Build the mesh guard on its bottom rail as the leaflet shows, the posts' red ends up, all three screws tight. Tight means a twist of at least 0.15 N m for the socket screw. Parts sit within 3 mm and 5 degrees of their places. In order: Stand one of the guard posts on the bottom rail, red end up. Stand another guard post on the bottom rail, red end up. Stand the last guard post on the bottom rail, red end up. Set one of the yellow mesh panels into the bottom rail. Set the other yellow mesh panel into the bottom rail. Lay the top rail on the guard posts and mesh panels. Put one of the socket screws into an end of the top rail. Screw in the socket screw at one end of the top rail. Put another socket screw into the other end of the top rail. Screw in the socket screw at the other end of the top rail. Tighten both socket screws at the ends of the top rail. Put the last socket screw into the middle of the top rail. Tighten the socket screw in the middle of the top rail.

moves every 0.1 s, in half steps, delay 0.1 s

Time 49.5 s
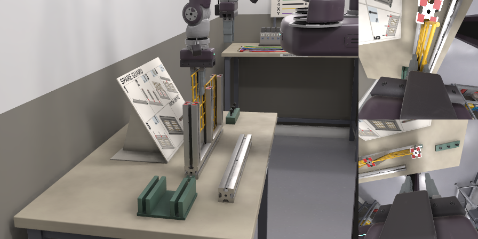C517 R540554657500600501525499597036e577438646 L511586586500600500597500476008e532460575

L501554498
L501536498
L503516500
L503502500500500500500
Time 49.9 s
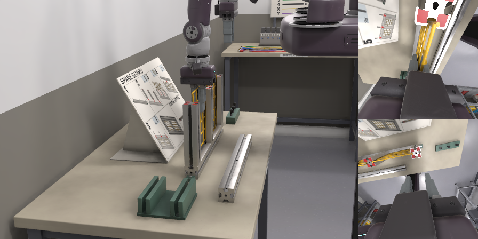C517 R540554657500600501525499597036e577438646 L511597586500600500597500476008e527471578

hold
hold
hold
L501502498
L500506500
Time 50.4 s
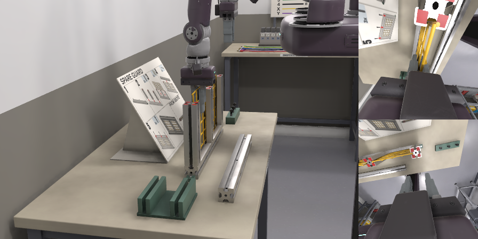C517 R541554657500600501525499597036e577438646 L511597586500600500597500476008e527471578

L500508500
L501508498
L501508498
L501508498
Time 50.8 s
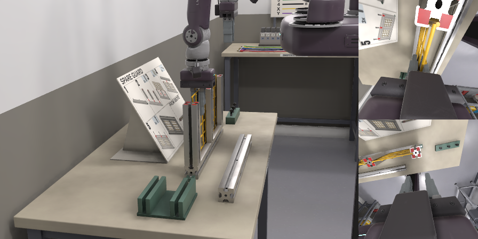C517 R540554657500600501525499597036e577438646 L511599586500600500597500476008e526473578

L503506500
hold
L501498498
hold
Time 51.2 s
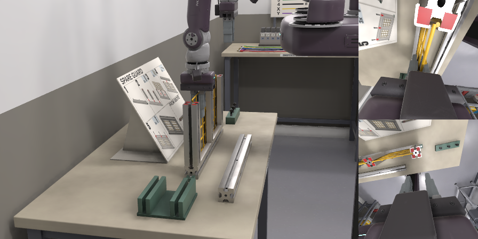C517 R540554657500600501525499597036e577438646 L511601586500600500597500476008e525475579

hold
L503498500500500500540
L503498500500500500540
L501498498500500500540
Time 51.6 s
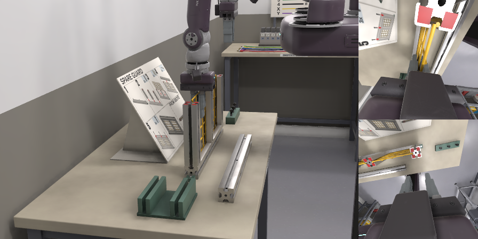C517 R541554657500600501525499597036e577438646 L511601586500600500597500476010e525475579

L501498498500500500519
hold
hold
hold
hold
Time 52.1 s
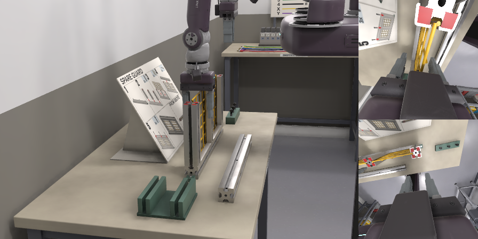C517 R541554657500600501525499597036e577438646 L511601586500600500597500476059e525475579

L503492500
L501478498
L501458498
L504432498
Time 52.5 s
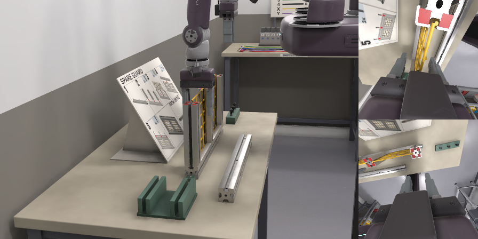C517 R540554657500600501525499597036e577438646 L511598586500600500597500476059e526473578

L504416498
L507414498500500500500
L516428492
L532452482
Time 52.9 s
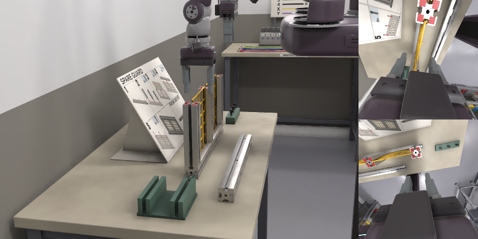C517 R541554657500600501525499597036e577438646 L512580586500600501597501476059e533459574

L552478472
L573498461
L581518457
L577540459
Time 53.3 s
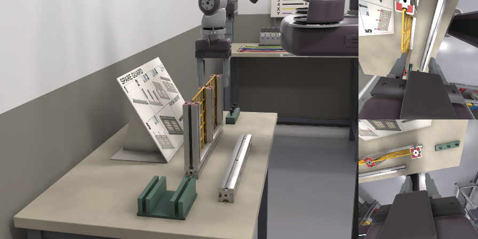C517 R540554657500600501525499597036e577438646 L524577579500600501597500476059e540452571

Re500502500 L564560466499500502500e475548516
L547578475
L532592484
L517598491
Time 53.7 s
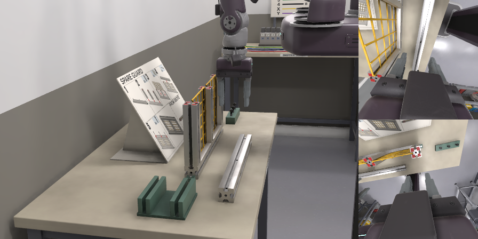C517 R541554657500600501525499597036e577438646 L537592573499600500597501476059e535462574

L509598495
L505592496
R504498498 L503576500
L503552500
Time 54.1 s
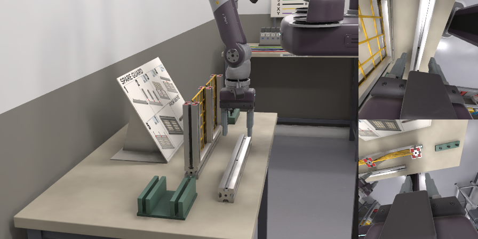C517 R540554657500600501525499597036e577438646 L538613572500600500597500476059e528485578

L501530498
L500512500
hold
hold
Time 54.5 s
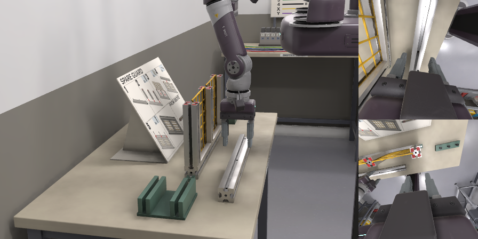C517 R541554657500600501525499597036e578438646 L539619572499600500597501476059e526493579

hold
hold
hold
L500498500
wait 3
L501516498
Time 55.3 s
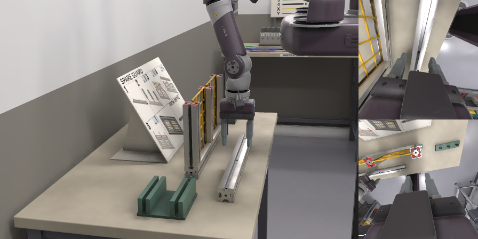C517 R541554657500600501525499597036e577438646 L538619572499600500597501476059e526493579

L501534498
L504550498
L503558500
L501548498500500500500
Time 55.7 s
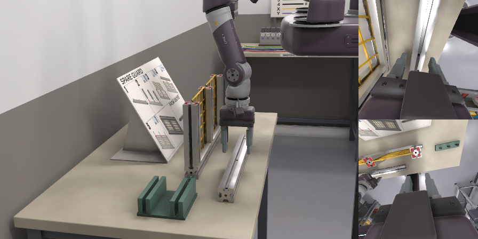C517 R541554657500600501525499597036e577438646 L538626572499600500597501476059e525500579

L501532498
L503514500
hold
hold
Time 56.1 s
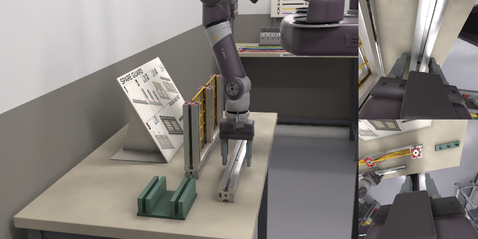C517 R541554657500600501525499597036e578438646 L538634572500600500597500476059e525508580

hold
L501500498500500500460
L501500498500500500460
L501498498500500500460
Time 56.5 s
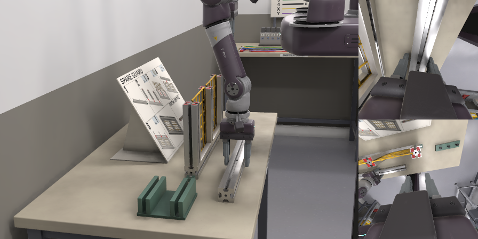C517 R541554657500600501525499597036e577438646 L538634572500600500597500476039e525508580

L501498498500500500490
L501498498500500500490
L501498498500500500490
L501496498
L501482498
L503462500
L503434502
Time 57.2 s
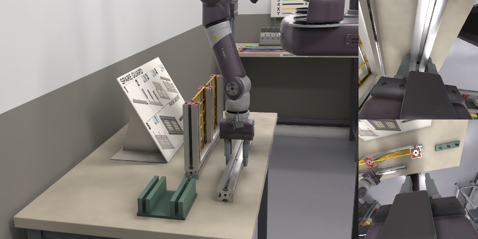C517 R540554657500600501525499597036e578438646 L538633572500600500597500476039e525507579

L502408504
L500396513
L500396523
L497400536
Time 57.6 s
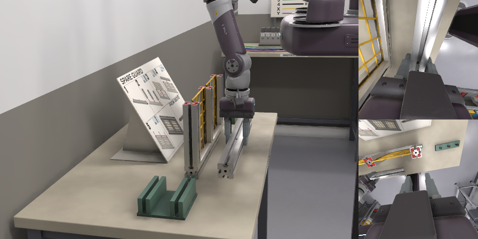C517 R541554657500600501525499597036e578438646 L538615573500600500597500476039e528489580

L495406546
L492412559
L491418571
L489426580
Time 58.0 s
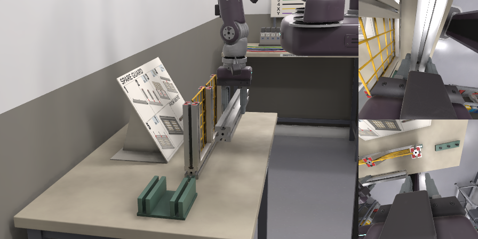C517 R541554657500600501525499597036e577438646 L537595583500600499597500476039e538467584

L481432584
L469432582
L463432577
L450440558
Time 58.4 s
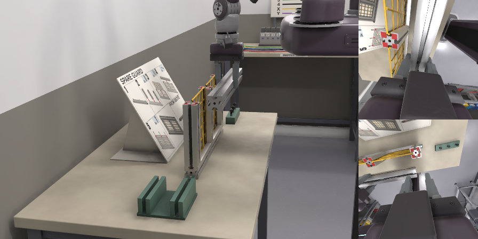C517 R541554657500600501525499597036e577438646 L532580600500600498597500476040e546455587

L439452536
L444472520
L457494510
L478514503
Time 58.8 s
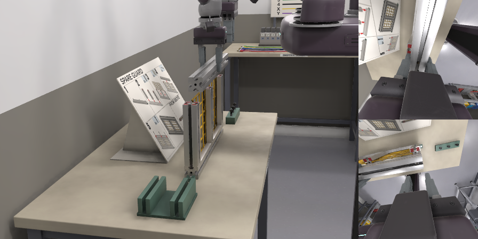C517 R541554657500600501525499597036e577438646 L520571610500600499597500476039e545452586

L493522502
L502514501
L504502498
hold
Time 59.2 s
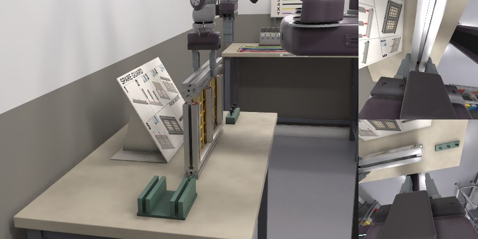C517 R541554657500600501525499597036e578438646 L517575611500600500597500476039e542456587

hold
hold
hold
L501496498
L502502497
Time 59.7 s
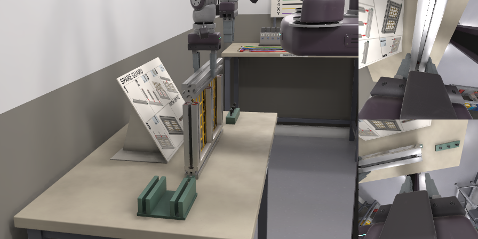C517 R541554657500600501525499597036e578438646 L517575611500600500597500476039e542456587

L502504497
L502506497
L501506498
L503506500
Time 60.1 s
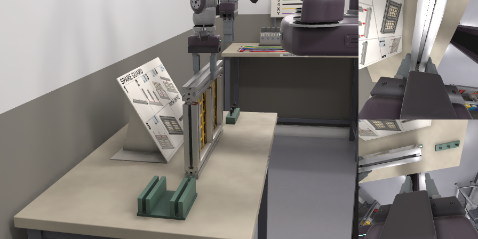C517 R541554657500600501525499597036e578438646 L517578610500600500597500476039e541458588

L503504500
L502504497
L501504498
hold
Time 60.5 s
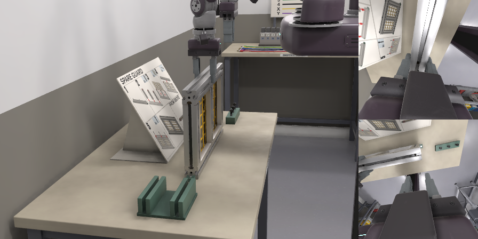C517 R541554657500600501525499597036e578438646 L517580610500600500597500476040e541460589

hold
hold
R503510510500500500492 L502500497500500500512
R506524522
R508544539
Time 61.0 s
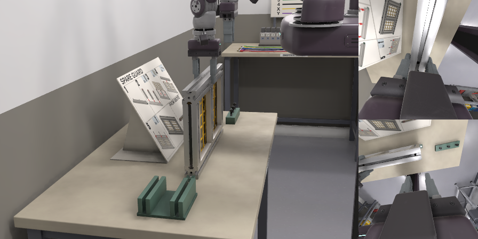C517 R541555658500600501525499597029e577439647 L517580610500600500597500476052e540460589

R510558556 L503496500
R511568567 L503484500
R513574571 L502466497
R515576569 L501446493
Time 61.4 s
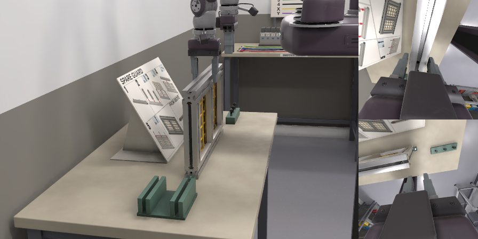C517 R542567670500600500525500597028e569447657 L517579610500600500597500476052e541459589

R513574568 L501436483
R513576565 L498448460
R510582559 L490468434
R509590547 L484480412
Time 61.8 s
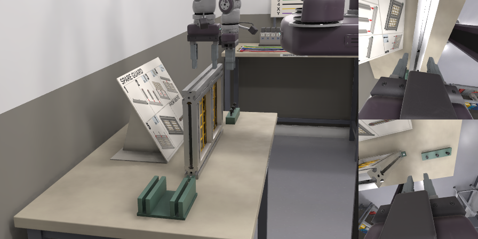C517 R545584685500600499525501597028e562461671 L517568607499600500597501476052e545450582

R506592538 L484486399
R506592525 L484490394
R505586514 L485490392
R504566505 L485488392
